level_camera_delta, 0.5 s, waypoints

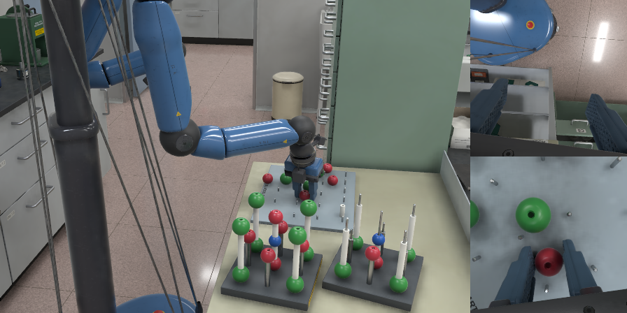R 199 732 1390, 13 96 25, 89 0 -46, 35. L -186 613 1666, 0 100 0, 27 0 96, 94. Base. Camera 761, 0 41 91, 100 0 0

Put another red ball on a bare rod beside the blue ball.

R500486499500500500489 B499501500
